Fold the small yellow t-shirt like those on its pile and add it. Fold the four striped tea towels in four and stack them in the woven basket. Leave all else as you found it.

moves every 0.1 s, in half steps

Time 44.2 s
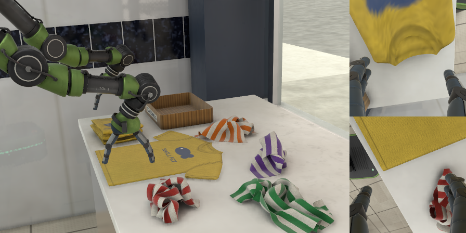C518 R457638568500600500600500502126t500425646i512574647m488574647e398555538 L423638720500600500400500498126t500575645i512426647m488426647e378562664

R497498497 L497498497
R507494496503494495500 L505494495501506496500
R523488492506484486500 L516488489499516490500
R534480488508476477500 L525480485500524485500
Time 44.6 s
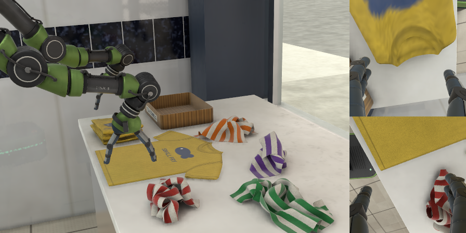C518 R459638567503600502600496506126t500425646i512574647m488574647e397556538 L425638720503600500400503503126t500575645i512426647m488426647e377562664

R541476484509470473500 L532476481501528481500
R543472484509468473500 L534474480501532481500
R543468482508466471500 L535474478500534479500
R543466482506466471500 L535474478501534481500
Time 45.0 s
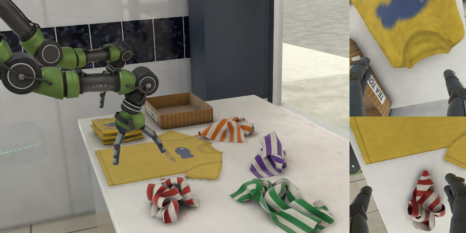C518 R467633565517598508596481522126t500425646i512574647m488574647e394560536 L430634717513599499403513519126t500575645i512426647m488426647e375566659

R543466482504464472500 L535472478503534481500
R540464480503464474500 L533470478503534482500
R538460479501464475500 L531468477505536482500
R533458476499464473500 L530464475505536482500
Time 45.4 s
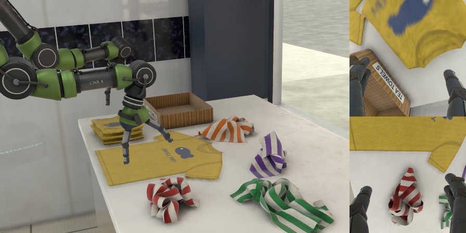C518 R473628563529595515586468540126t500425646i512574647m488574647e391562534 L436630714522598497410521537126t500575645i512426647m488426647e372569656

R530456475497462474500 L528464473506538484500
R528454473495462474500 L525460472506538484500
R523452471493462475500 L523460471508538485500
R520450469491464476500 L523458471508538485500
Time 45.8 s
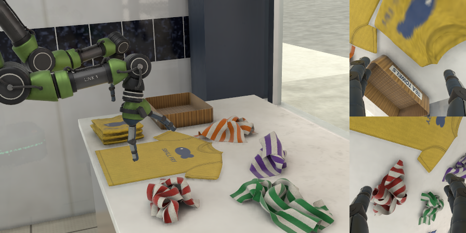C518 R478621559538590519571458557126t500425646i512574647m488574647e387565532 L441624710529596495421527556126t500575645i512426647m488426647e369571651

R518448468490464478500 L520456469510540485500
R515446465488464479500 L518454470510540485500
R512442461486464479500 L515452467513540486500
R507442459482464480500 L513450465513540488500
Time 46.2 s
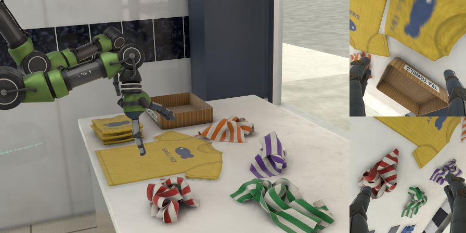C518 R481613554544587522553455572126t500425646i512574647m488574647e384568530 L444617705535593494437528573126t500575645i512426647m488426647e366574647

R503440458480464481500 L511450466515540487500
R500452465483470484500 L507458473512532490500
R499470475 L503472481
L501486489503510497500
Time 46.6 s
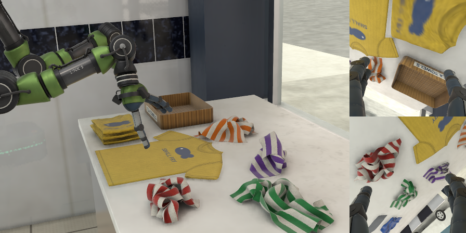C518 R482605549548585522538458582126t500425646i512574647m488574647e381570528 L445611701538592493451526583126t500575645i512426647m488426647e362576644

hold
hold
hold
hold
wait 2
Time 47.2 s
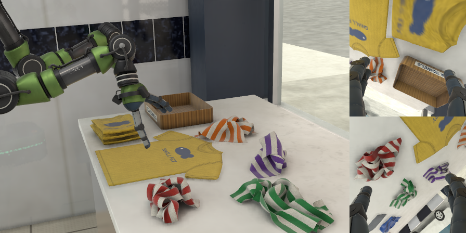C518 R482605549548585521537458583126t500425646i512574647m488574647e380570528 L446611701538592493452526584126t500575645i512426647m488426647e362576644

R495496497 L495496497
hold
L495496497
R497498497
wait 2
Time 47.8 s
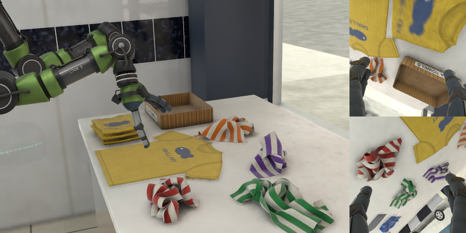C518 R481605548548585521538458583126t500425646i512574647m488574647e380570528 L445611701538592493452526584126t500575645i512426647m488426647e362576644

R496482485493490496500 L499482488505510496500
R494466471487482491500 L500468479511522495500
R492452458480474489500 L503456472514530492500
R491446453478472488500 L501450468516534491500
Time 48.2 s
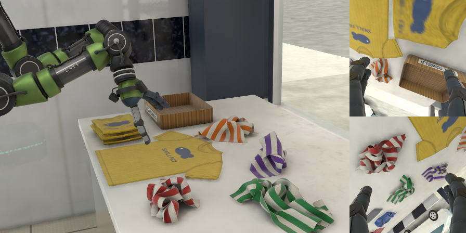C518 R481600544549585520528463589126t500425646i512574647m488574647e379571527 L446607698540591494462523590126t500575645i512426647m488426647e360577642

R485444448476472488500 L499446467518534491500
R481444447473474491500 L495446468521536492500
R478442444471476492500 L493444469521534492500
R475440443471478492500 L491444469523534492500
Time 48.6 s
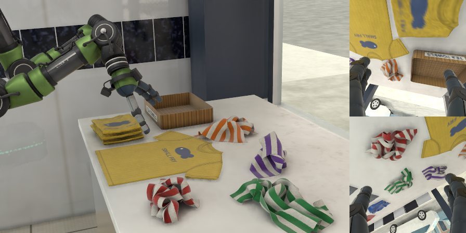C518 R478592536551585515513475596126t500425646i512574647m488574647e375573525 L445598694543590495480514597126t500575645i512426647m488426647e356578639

R470440440469480492500 L489442468523534493500
R464440439469480494500 L487442468523532493500
R461440436467482495500 L484440467525532493500
R462442438468484497500 L483442469523530493500
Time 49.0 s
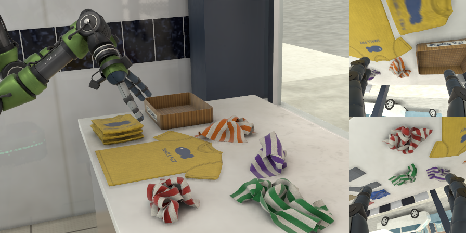C518 R474582527553585507502491600126t500425646i512574647m488574647e371575523 L444590689546589499498502600126t500575645i512426647m488426647e352580635

R470456454477488498500 L487458477517522495500
L492474488
L496490495
hold
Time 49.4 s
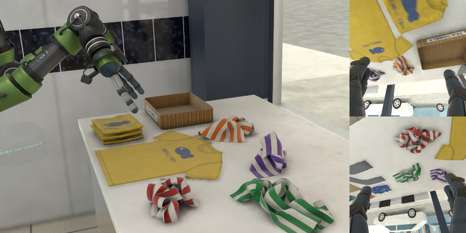C518 R471578522553585502498499600126t500425646i512574647m488574647e369576522 L443585687547588501505496600126t500575645i512426647m488426647e350580634

hold
hold
B500500501
B498501510
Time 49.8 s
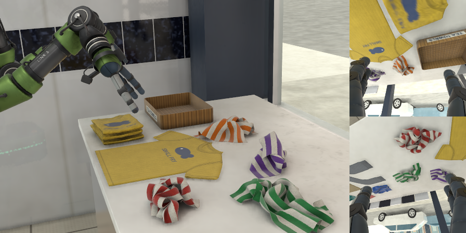C518 R471578523553585502497499600126t500425646i512574647m488574647e369576523 L442585687547588501505496600126t500575645i512426647m488426647e350580634

B495502526
B492504544
B490505557
B488506564
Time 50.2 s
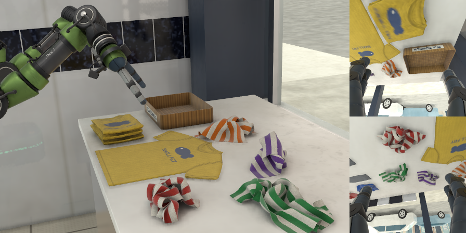C518 R472578545552585509484499599126t500425646i512574647m488574647e371576530 L422585705546588507492496600126t500575645i512426647m488426647e339580638

B488506564
B489505556
B492504543
B496502525
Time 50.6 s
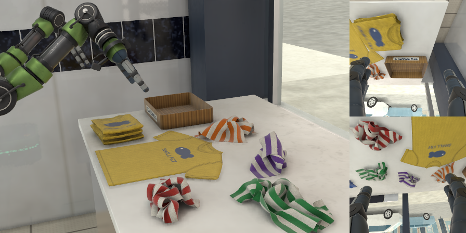C518 R469578571550585516470500595126t500425646i512574647m488574647e372576542 L396585721545588514477496597126t500575645i512426647m488426647e323580643

hold
hold
hold
hold
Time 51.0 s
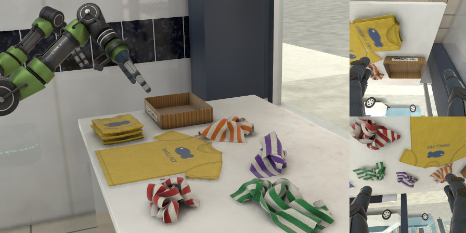C518 R471579571550585517469499595126t500425646i512574647m488574647e373576543 L397585721545588514477496597126t500575645i512426647m488426647e322580644

R494496500499500498500
hold
hold
hold
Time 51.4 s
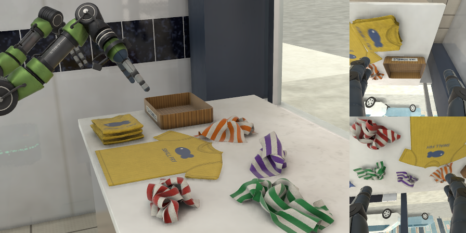C518 R470578572550585516469500595126t500425646i512574647m488574647e372576543 L396585722545588514477496597126t500575645i512426647m488426647e322580644

hold
R499494498 L499494498
R498480499e502482499 L498480499e500482500
R498462499e502464499 L496462499e501464502
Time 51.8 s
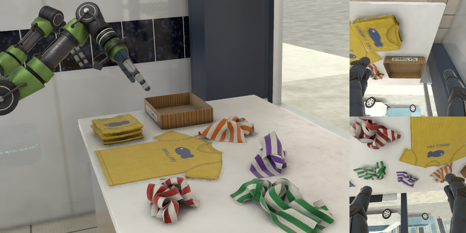C518 R470577572550585516469500595126t500425646i512574647m488574647e372576543 L396584721545588514477496597126t500575645i512426647m488426647e322580644

R498444499e502448501 L498442499e502448501
R497434497e505440503 L497434497e505442503
R497432497e505440503 L499432496e505440505
R499440496e502440501 L499440496e502442501
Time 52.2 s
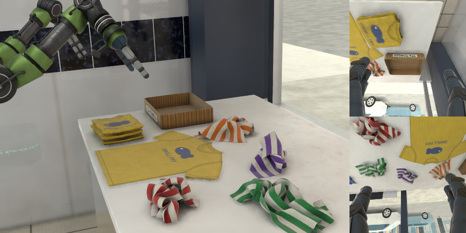C518 R470567572551585517469500595126t500425646i512574647m488574647e373567543 L396574721545588514477496597126t500575645i512426647m488426647e322572644

R499458498e498448499 L499456498e497448497
L498476499
R498490499
hold
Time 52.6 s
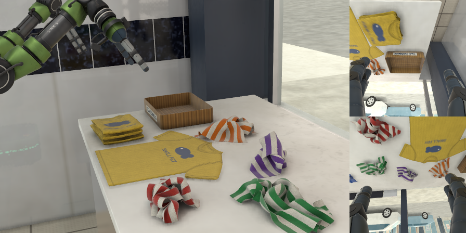C518 R470563572550585517469500595126t500425646i512574647m488574647e372561543 L396571721545588514477496597126t500575645i512426647m488426647e322565643

hold
hold
R496520501495488504500t500508500i500492500m500492500 L518516482501510504500t500491500i500509500m500509500
R493544506488476510500t500512500i500488500m500488500 L534534465503522510500t500488500i500512500m500512500
R491564511483464513500t500511500i500489500m500489500 L548552451502530514500t500489500i500511500m500511500
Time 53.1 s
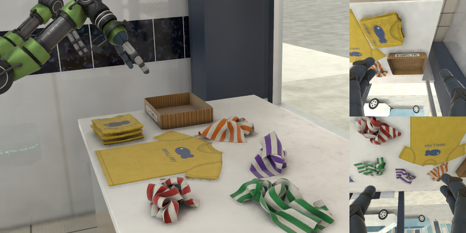C518 R470567572547587517463502593113t500434646i512564647m488564647e371561542 L399574719543589512483495598113t500566646i512436647m488436647e322565643

R489572513481460514500t500510499i500490499m500490499 L555560445502534514500t500489499i500511499m500511499
R489576513481458514500t500511500i500489500m500489500 L556566442502534514500t500489500i500511500m500511500
R487578514483458513500t500511500i500489500m500489500 L558568440502536514500t500489500i500511500m500511500
R487580514483458515500t500512500i500488500m500488500 L555570437502536516500t500488500i500512500m500512500
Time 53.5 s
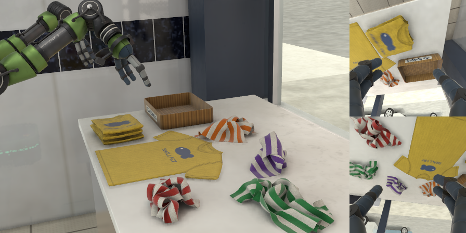C518 R468579575536592517443507582088t500447646i512552647m488552647e369562541 L408584710537593506502493600088t500553646i512448647m488448647e322566641

R485580513483460515500t500511500i500489500m500489500 L552570435502538516500t500488500i500512500m500512500
R484580511483460515500t500511500i500489500m500489500 L549570432504538515500t500489500i500512500m500512500
R482580509483460513500t500512500i500488500m500488500 L547572431504538513500t500488500i500512500m500512500
R479580508485458513500t500507500i500494500m500494500 L544572427504536513500t500498500i500502500m500502500
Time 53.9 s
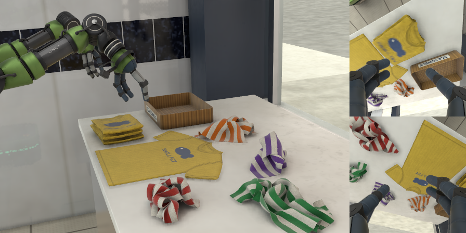C518 R466592577525596515426509567062t500460646i512539647m488539647e366563539 L416596700529596501522492597060t500539646i512462647m488462647e323566640

R477580507487460512500t500507499i500495499m500495499 L539572425504536513500t500489498i500508499m500508499
R476580505486460510500t500503500i500497500m500497500 L535572424504536513500t500495500i500505500m500505500
R476580503486460510500t500507499i500495499m500495499 L532572422504538513500t500490498i500508499m500508499
R474582503486460510500t500515497i500488498m500488498 L528574421503538512500t500500501i500502500m500502500
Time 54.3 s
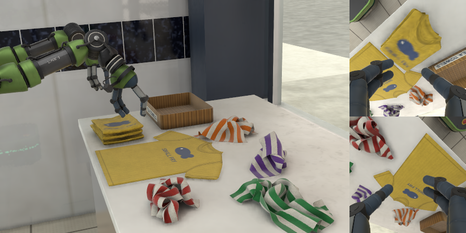C518 R462605578516598512413508548050t500466645i512534646m488534646e364564538 L422607688522598498542493591047t500532645i512468646m488468646e324566638

R471580502488462510500t500503500i500498500m500498500 L525574420503538512500
R471580502490462509500t500497501 L520574417503538512500
R469578500490462509500 L516572417505538511500
R468578499490464509500 L513572415505538511500
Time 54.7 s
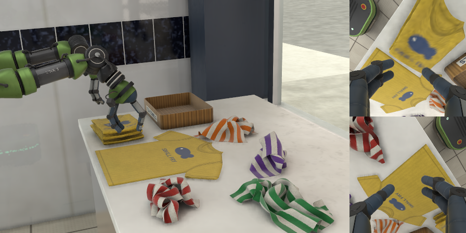C518 R458617578508599508404506529048t500467646i512532646m488532646e361565536 L425619676514599497560494580049t500534646i512468646m488468646e324566636

R466578497490464507500 L510572416505538511500
R465578495491464507500 L505572415505538511500
R465578493493464506500 L501572415505538511500
R463578494493466506500 L494572414505538511500
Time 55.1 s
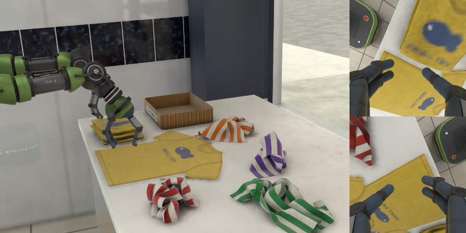C518 R453630578503600504400503509049t500466646i512533646m488533646e359565535 L426630663507600498575496566049t500534646i512468646m488468646e324566635

R462576492493466504500 L491572415505538511500
R460574492493466504500 L488572414505538511500
R462570490495468504500 L485568419505536509500
R471552492496476501500 L487550441502526506500
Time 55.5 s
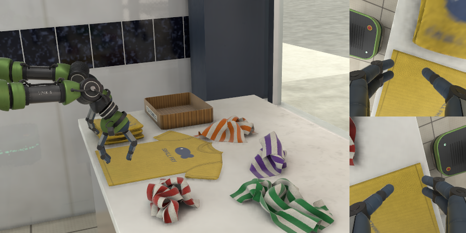C518 R447642576500600500400500491049t500466646i512533646m488533646e356566533 L424642650501600500587499550049t500534646i512468646m488468646e324566633

R482530495 L491528467501516504500
L496510487
hold
hold
hold
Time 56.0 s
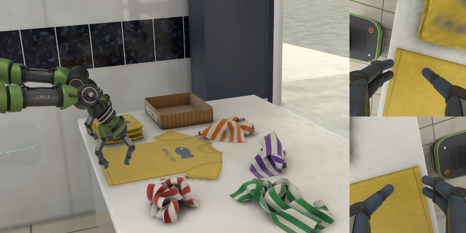C518 R446644576501600500401500487049t500466646i512533646m488533646e355566533 L424644647500600500589500545049t500534646i512468646m488468646e325566632

hold
hold
R498498501 L498500501
R499498502
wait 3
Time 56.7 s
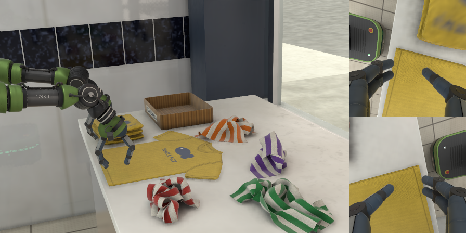C518 R446644576500600500401500487049t500466646i512533646m488533646e355566533 L424644647500600500589500546049t500534646i512468646m488468646e325566632

L498498501
hold
R498502499 L498502501
R502520499 L501520502
R505542503 L501542504
R507560504501500502500 L504560507
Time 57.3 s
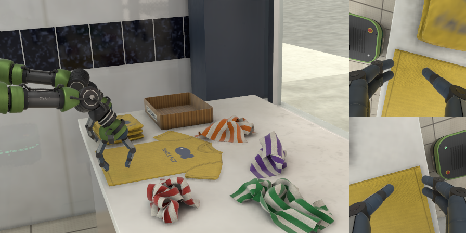C518 R446648577501600500401501487049t500466646i512533646m488533646e356566533 L424648648500600500589500545049t500534646i512468646m488468646e326565633

R510566506 L504564507
R505550505 L504548505499500498500
hold
hold
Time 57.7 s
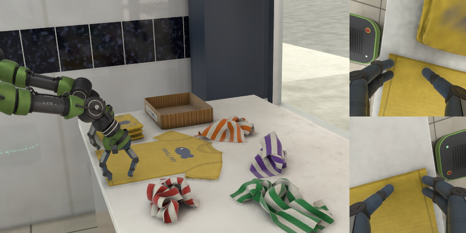C518 R447655577499600500401499487049t500466646i512533646m488533646e361565536 L425655649500600500589500545049t500534646i512468646m488468646e330565633

R498500499
hold
hold
hold
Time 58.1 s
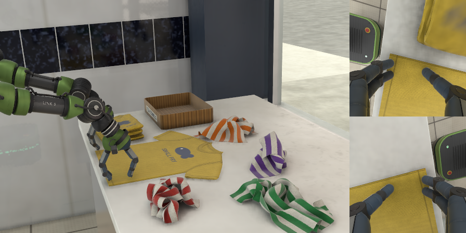C518 R447655577500600500401500487049t500466646i512533646m488533646e361565536 L425655648500600500589500545049t500534646i512468646m488468646e330565633

hold
R500500500 L500500500
hold
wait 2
R500500500 L500500500
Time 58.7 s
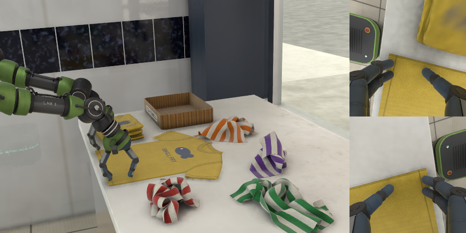C518 R447656577500600500401500487049t500466646i512533646m488533646e361565536 L425656648500600500589500545049t500534646i512468646m488468646e330565633

R500504500 L500504500
R500508500 L498508501
R498510499 L498510501
R498510499 L498512499
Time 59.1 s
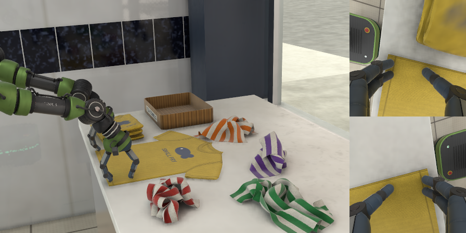C518 R448657577500600500401500487049t500466646i512533646m488533646e362564537 L425657649500600500589500545049t500534646i512468646m488468646e331564633

R498512499 L498512499
R498512499 L498512499
R498510499 L498510499
R498510501 L498512499
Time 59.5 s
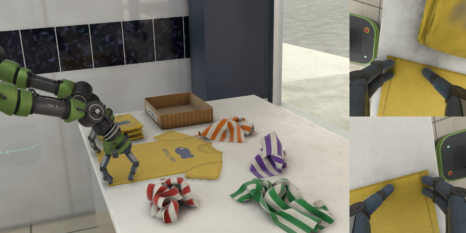C518 R447659577500600500401500487049t500466646i512533646m488533646e363564537 L425659649500600500589500545049t500534646i512468646m488468646e332564633

R500510500 L498510501
R498498499 L498498499
R498498499 L498498501i500499501m500499501
Rt500499500
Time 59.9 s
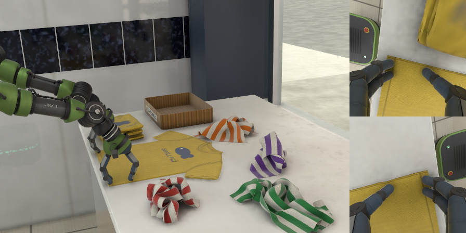C518 R447659577500600500401500487049t500466646i512533646m488533646e363564537 L425659649500600500589500545050t500534646i512467646m488467646e332564633

hold
Ri500500501
Rm500500501 Lt500500499
hold
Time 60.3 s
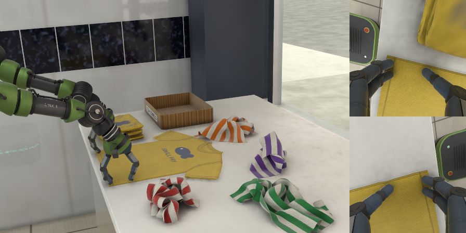C518 R447659577500600500401500487050t500466646i512533647m488533647e363564537 L425659649500600500589500545050t500534645i512467647m488467647e332564633

hold
R500502500 L498502499
R500502500499500498500i500501500 Lt500500501
R500504500m500501500 L498504499
Lm500499500
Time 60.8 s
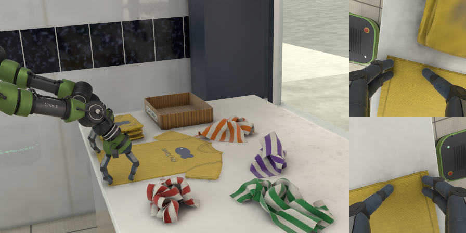C518 R448659577500600500401500487050t500466646i512533647m488533647e363564537 L425659649500600500589500545050t500534645i512467647m488467647e332564633

hold
R498502501 L498502501i500499500
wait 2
Lm500499500
R498502499 Lt500500499
Rt500505500i500495500m500495500 Lt500495500i500505500m500505500
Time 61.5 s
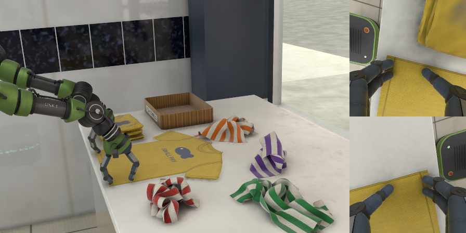C518 R448659577500600500401500487050t500466646i512533647m488533647e363564537 L425659649500600500589500545050t500534645i512467647m488467646e332564633

hold
Rt500505500i500495500m500495500 L498504499t500495500
Rt500505500i500495500m500495500 Lt500495500i500505500m500505500
Rt500505500i500495500m500495500 Lt500495500i500505500m500505500
